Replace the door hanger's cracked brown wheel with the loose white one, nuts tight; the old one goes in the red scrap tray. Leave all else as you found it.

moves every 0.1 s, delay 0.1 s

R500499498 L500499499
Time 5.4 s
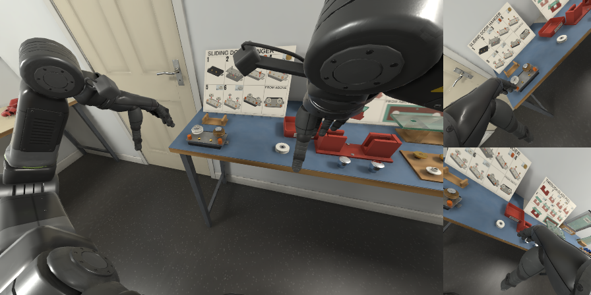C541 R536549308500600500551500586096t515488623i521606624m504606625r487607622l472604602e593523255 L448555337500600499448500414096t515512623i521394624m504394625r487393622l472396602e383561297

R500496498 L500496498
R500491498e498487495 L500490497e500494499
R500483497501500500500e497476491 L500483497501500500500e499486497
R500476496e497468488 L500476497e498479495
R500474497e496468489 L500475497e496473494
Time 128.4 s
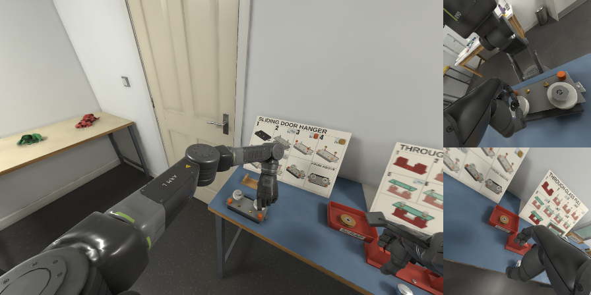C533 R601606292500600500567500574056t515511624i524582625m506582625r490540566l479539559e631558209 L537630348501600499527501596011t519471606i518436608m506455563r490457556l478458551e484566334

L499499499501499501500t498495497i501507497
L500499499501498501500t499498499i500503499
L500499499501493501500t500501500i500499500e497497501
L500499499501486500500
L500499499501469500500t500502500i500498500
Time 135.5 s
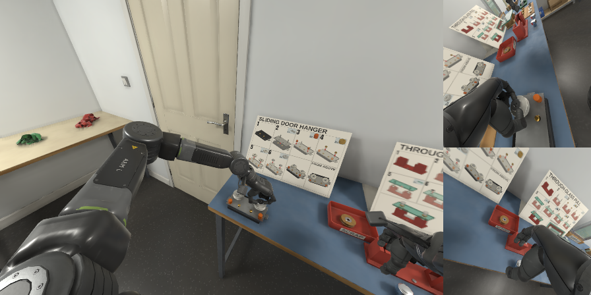C533 R601606293500600500567500574056t515511624i524582625m506582625r490540566l479539559e631558209 L537630349499600500401499512011t519471607i517435608m507455563r490457556l478458551e444552340

L500500499500520500500
L500500499500520500500
L500500499499520499500
L500500498499520499500
L499500498500515500500e511504500
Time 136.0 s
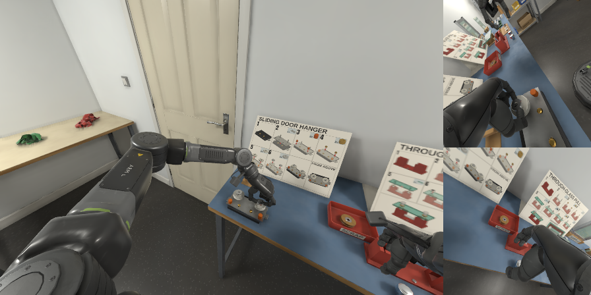C533 R601606293500600500567500574056t515511624i524582625m506582625r490540566l479539559e631558209 L538630349500600500411500545011t521471607i517435608m507455563r490457556l478458551e447560340

L499500498500510500500
L499500498500508500500
L499500497500508500500t497473483i506527481
L499500497500508500500
L499500497499507500500
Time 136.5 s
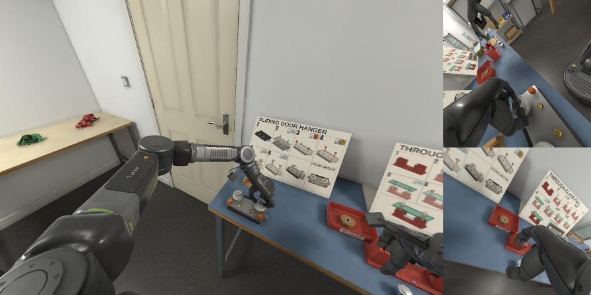C533 R601607292500600500567500574056t515511624i524582625m506582625r490540566l479539559e631558209 L538630349500600500420500560011t523471607i517435609m507455563r490457556l478458551e451562340

L499500498500507500500
L499500497500508501500
L499500497500508501500
L499500497499508500500t495474483i506528480
L498500498500508500500
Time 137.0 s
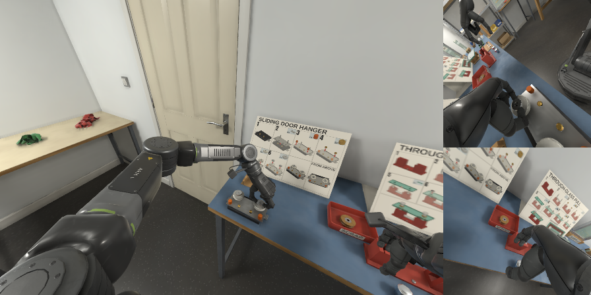C533 R601607292500600500567500574056t515511624i524582625m506582625r490540566l479539559e631558209 L538630349500600500428500569010t523471607i517435609m507455563r490457556l478458551e454563340

L498500498500507500500
L499500498500507500500
L499499499500499500500
hold
hold
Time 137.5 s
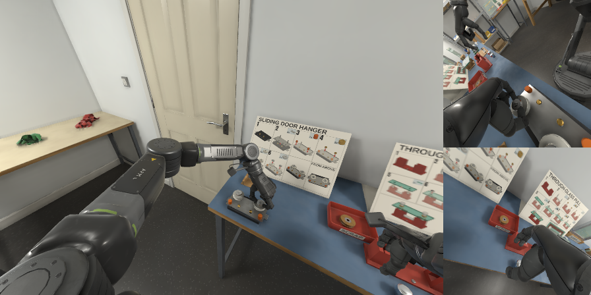C533 R601607292500600500567500574056t515511624i524582625m506582625r490540566l479539559e631558209 L538630349500600500433500574010t523470607i517435609m507455563r490457556l478458551e456563340

hold
hold
L500499499500507500500
L500500499500514500500t494474482
L499500499500517500500
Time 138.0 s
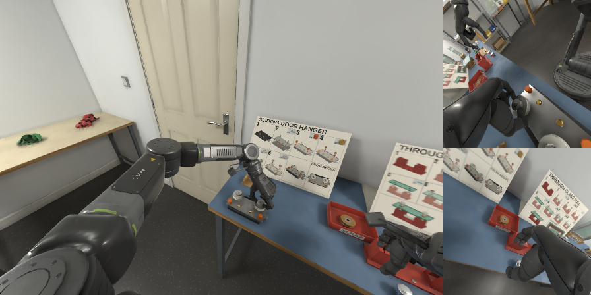C533 R601607293500600500567500574056t515511624i524582625m506582625r490540566l479539559e631558209 L538630349500600500436500576010t524470607i517435609m507455563r490457556l478458551e456564340

L499500499500516500500
L500500499500511500500
hold
hold
hold
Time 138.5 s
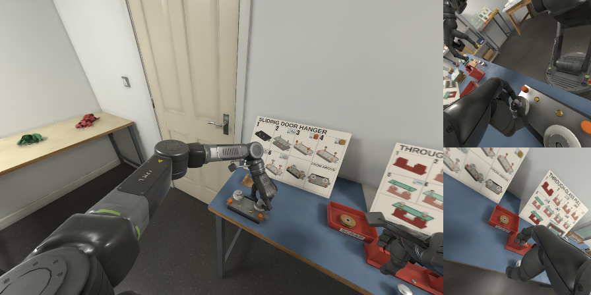C533 R601607293500600500567500574056t515511624i524582625m506582625r490540566l479539559e631558209 L538630349500600500450500587009t524469607i517435609m507455563r490457556l478458551e462565339

hold
L500499499500500500500
Lt492475483i506528479
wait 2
Lt494478486i505525483
Lt496490495i502512494
Lt501500500i499500500
L500499500t500501500i499499500
Lt500502500i500498500
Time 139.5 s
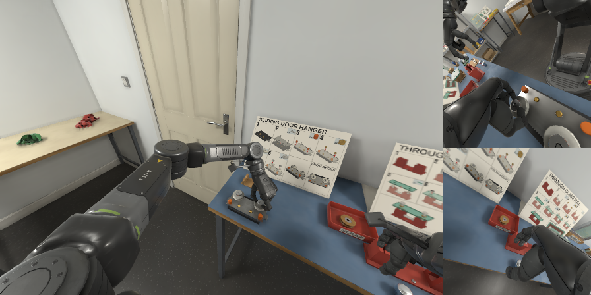C533 R601607293500600500567500574056t515511624i524582625m506582625r490540566l479539559e631558209 L537630348500600500450500586010t523470607i517435609m507455563r490457556l478458551e461565339

Lt499503500i500497500
Lt498505500i500495500m500500501
Lt496511500i499490499m500501505r500500503l500501501
Lt494510500i499488498m500502507r500502506l501502505
Lm500501507r500501504l500502504
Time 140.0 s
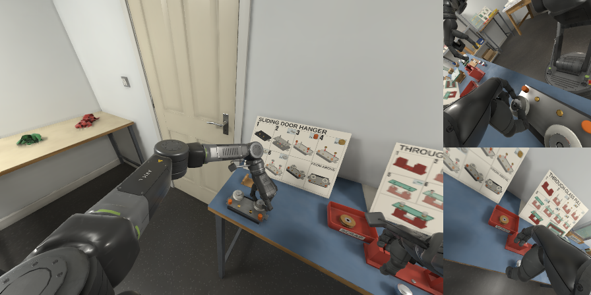C533 R601607293500600500567500574056t515511624i524582625m506582625r490540566l479539559e631558209 L537630349500600500450500587019t522476607i517429609m507456564r490457556l478458551e461565339

Lt497502499i500499499m500500506r500502506l501502506
Lt498500499i500502500m500499504l500501504
Li500503501r500502503l500501504
L500490499500496500500r500500502l500500502
L500478500500490499500m500500501r500500502
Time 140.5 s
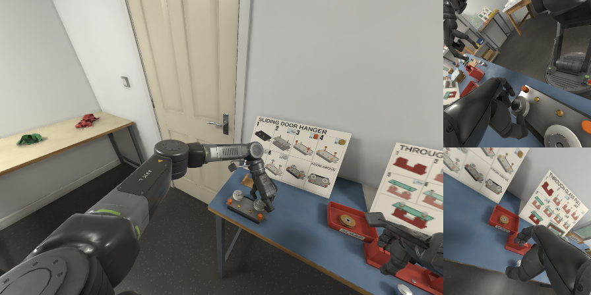C533 R601607292500600500567500574056t515511624i524582625m506582625r490540566l479539559e631558209 L537630349500600500450500587028t516483606i516423607m507456573r490460564l478461558e461565339

L496462500500485499500
L489452500500484500500e470474502
L475454499500484500500e459473500
L460464499500484500500e445480495
L448475499500484500500e438487490
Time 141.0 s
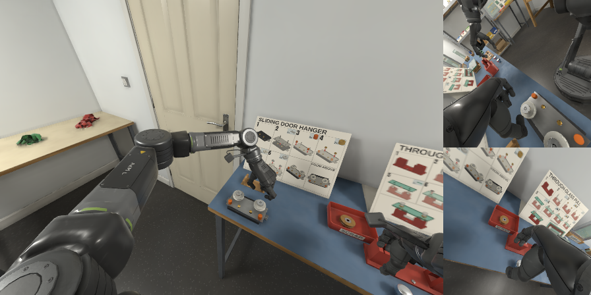C533 R601607292500600500567500574056t515511624i524582625m506582625r490540566l479539559e631558209 L533612349500600500431500573027t516482606i516423608m506456574r490460566l478461559e448555340

L444480499500484500500e437489484
L446485499499484500500
L452487499499484500500
L462490499500485500500
L473491499500485500500
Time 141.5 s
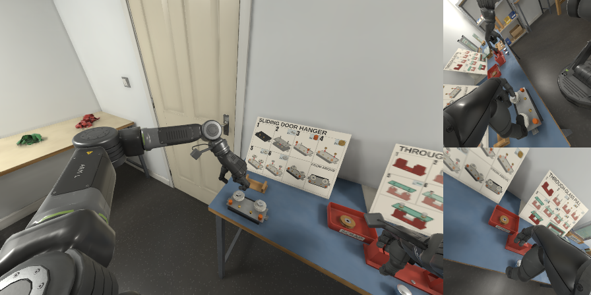C533 R601607293500600500567500574056t515511624i524582625m506582625r490540566l479539559e631559209 L507603349500600500413500550027t516482606i516423608m506456574r490460566l478461559e418551332

L484494499500489500500
hold
hold
hold
hold
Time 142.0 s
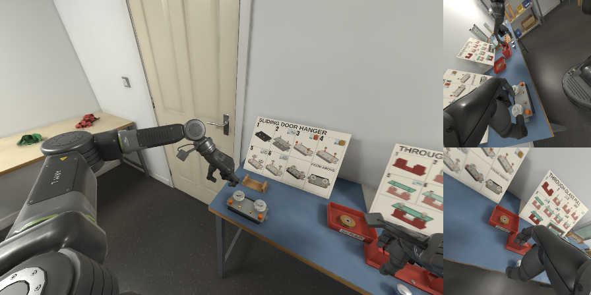C533 R601607293500600500567500574056t515511624i524582625m506582625r490540566l479539559e631559210 L499601349501600500407500536027t516482606i516423608m507456574r490460566l478461559e409551326

hold
hold
hold
hold
hold
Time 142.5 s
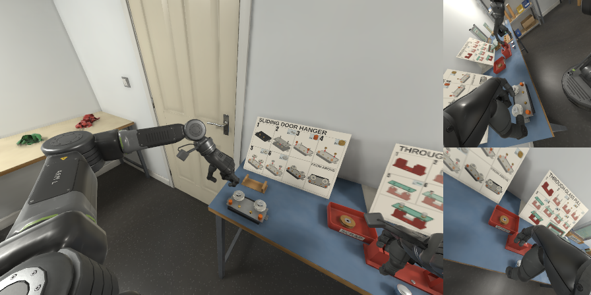C533 R601607293500600500567500574056t515511624i524582625m506582625r490540566l479539559e631559209 L499601349500600500407500536027t516482606i516423608m506456574r490460566l478461559e409551327

hold
hold
hold
hold
hold
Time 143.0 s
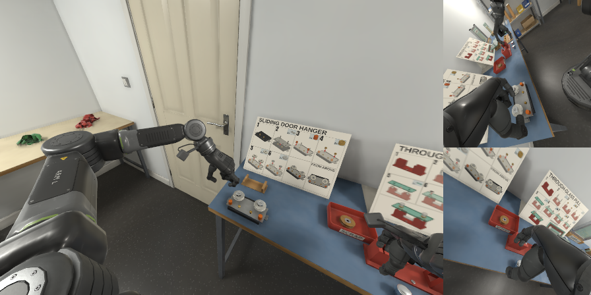C533 R601607293500600500567500574056t515511624i524582625m506582625r490540566l479539559e631559209 L499601349500600500407500536027t516482606i516423608m506456574r490460566l478461559e409551326

done
